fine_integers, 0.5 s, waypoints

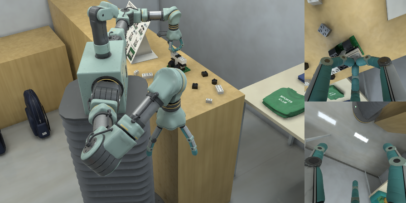R 277 -441 1292, 0 0 -100, 89 46 0, 142, tips 0 -82 147, 71 41 147, -71 41 147. L 357 626 1053, 1 -1 -100, -50 86 -2, 5, tips 0 11 133, 9 -6 133, -9 -5 133. Base. Camera 240 -1233 2048, -2 80 -59, 100 -2 -5
27736,-44051,129162,-16273,-26872,-50,14210,0,-8185,14667,7073,4082,14673,-7071,4081,14673,35698,62633,105336,-8186,30268,-240,530,0,1086,13265,888,-567,13287,-925,-507,13282,0,0,0

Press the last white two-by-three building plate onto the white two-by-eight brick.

27719,-44161,129129,-16267,-26865,-48,14210,0,-8180,14669,7068,4079,14675,-7068,4079,14675,35736,62265,103443,-8332,30361,13,574,0,1107,13282,918,-597,13312,-949,-556,13221,-9,7,1
